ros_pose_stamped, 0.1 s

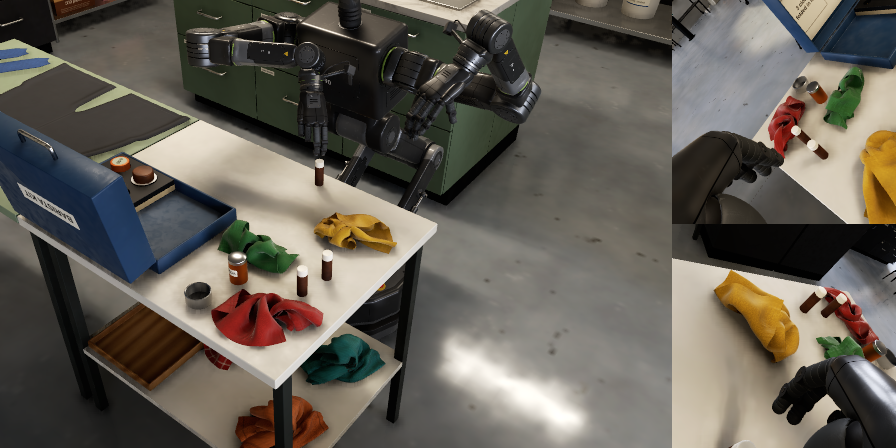R 361 126 128, 0 0 -100, 74 67 0, 46, tips 15 16 124, 24 77 125, 6 77 125, -10 40 66, -21 39 60. L 420 468 334, 0 0 -100, -90 43 0, 96, tips 15 12 123, 21 -106 124, 4 -106 125, -13 -107 122, -28 -104 102. Base. Camera 1586 1029 1044, -65 -45 -61, -58 81 3
right_pose: {position: {x: 0.3611, y: 0.1263, z: 0.1277}, orientation: {x: -0.407, y: -0.913, z: 0.000, w: 0.001}}
right_gripper: {position: 0.0458}
right_thumb: {thumb_x: 0.0150, thumb_y: 0.0164, thumb_z: 0.1245}
right_index: {index_x: 0.0238, index_y: 0.0773, index_z: 0.1253}
right_middle: {middle_x: 0.0061, middle_y: 0.0770, middle_z: 0.1251}
right_ring: {ring_x: -0.0099, ring_y: 0.0400, ring_z: 0.0662}
right_little: {little_x: -0.0214, little_y: 0.0391, little_z: 0.0596}
left_pose: {position: {x: 0.4195, y: 0.4684, z: 0.3340}, orientation: {x: -0.535, y: 0.845, z: -0.001, w: 0.002}}
left_gripper: {position: 0.0960}
left_thumb: {thumb_x: 0.0151, thumb_y: 0.0120, thumb_z: 0.1231}
left_index: {index_x: 0.0211, index_y: -0.1057, index_z: 0.1242}
left_middle: {middle_x: 0.0040, middle_y: -0.1062, middle_z: 0.1253}
left_ring: {ring_x: -0.0125, ring_y: -0.1069, ring_z: 0.1215}
left_little: {little_x: -0.0281, little_y: -0.1044, little_z: 0.1022}
base: {forward: 0.0000, left: 0.0000, turn_left: 0.000}

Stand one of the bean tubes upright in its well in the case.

right_pose: {position: {x: 0.3601, y: 0.1264, z: 0.1073}, orientation: {x: -0.407, y: -0.913, z: 0.000, w: 0.002}}
right_gripper: {position: 0.0456}
right_thumb: {thumb_x: 0.0150, thumb_y: 0.0162, thumb_z: 0.1245}
right_index: {index_x: 0.0239, index_y: 0.0766, index_z: 0.1254}
right_middle: {middle_x: 0.0061, middle_y: 0.0766, middle_z: 0.1252}
right_ring: {ring_x: -0.0100, ring_y: 0.0399, ring_z: 0.0663}
right_little: {little_x: -0.0208, little_y: 0.0393, little_z: 0.0595}
left_pose: {position: {x: 0.4197, y: 0.4682, z: 0.3339}, orientation: {x: -0.535, y: 0.845, z: -0.001, w: 0.002}}
base: {forward: -0.0001, left: 0.0000, turn_left: 0.000}
